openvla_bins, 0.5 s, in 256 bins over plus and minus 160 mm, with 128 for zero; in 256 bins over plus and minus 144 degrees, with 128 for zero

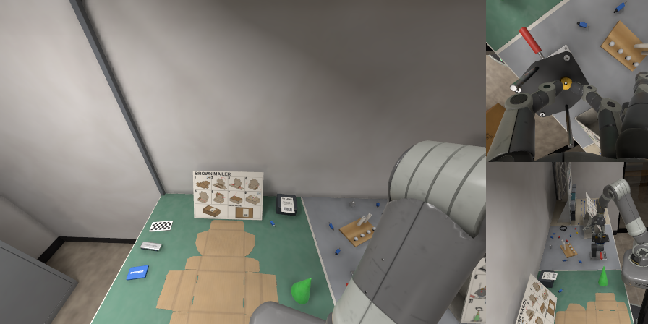R 577 372 585, -5 70 71, 60 -55 58, 12, tips 0 -19 175, 30 117 164, 0 16 178, -30 116 164. Base. Camera 903, 0 -79 -62

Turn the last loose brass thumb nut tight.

126 128 128 127 94 88 27 128 128 128 128 128 127 128 128 128 128 130 127 128 128 128
